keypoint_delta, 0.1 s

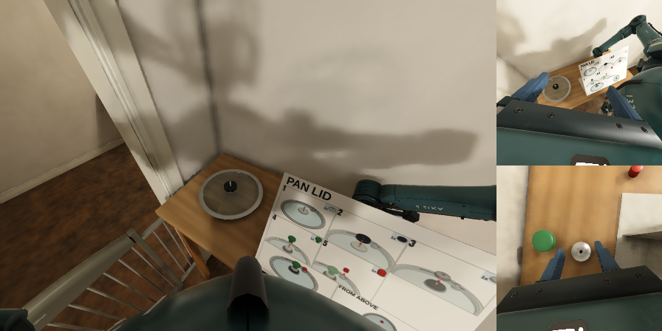R 402 537 254, 45 88 -12, -24 -1 -97, 56. L -148 -14 132, 67 58 47, 42 23 -88, 110. Base. Head 0 42. Camera 1432, 0 67 74, 100 0 0

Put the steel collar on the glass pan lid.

R500501500 L500500500 B500500500
